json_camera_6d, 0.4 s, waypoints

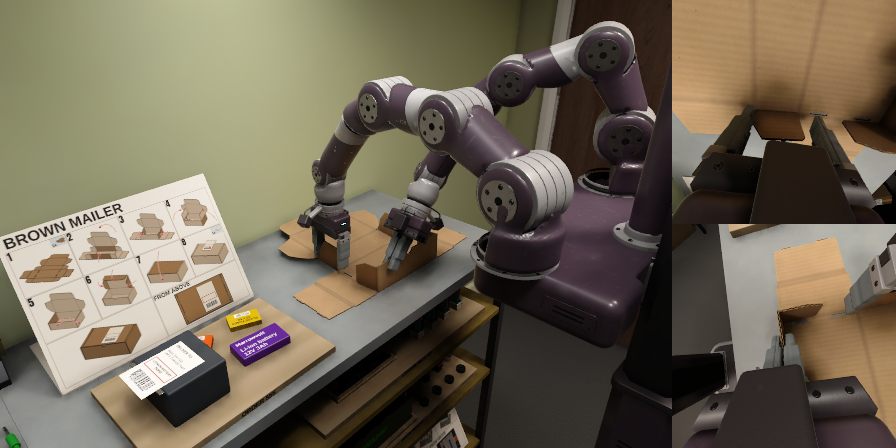R 126 92 1184, -41 91 1, -68 -31 66, 7. L -13 78 1266, 1 88 47, 64 35 -68, 81. Base. Camera 682, -3 -89 -46
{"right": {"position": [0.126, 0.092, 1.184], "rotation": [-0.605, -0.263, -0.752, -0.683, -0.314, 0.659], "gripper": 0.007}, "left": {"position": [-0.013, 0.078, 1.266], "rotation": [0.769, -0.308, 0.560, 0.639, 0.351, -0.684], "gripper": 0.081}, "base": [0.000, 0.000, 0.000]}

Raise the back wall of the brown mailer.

{"right": {"position": [0.123, 0.093, 1.186], "rotation": [-0.602, -0.263, -0.754, -0.682, -0.321, 0.657], "gripper": 0.000}, "left": {"position": [0.005, 0.067, 1.236], "rotation": [0.769, -0.308, 0.561, 0.639, 0.328, -0.696], "gripper": 0.064}, "base": [0.000, 0.000, 0.000]}
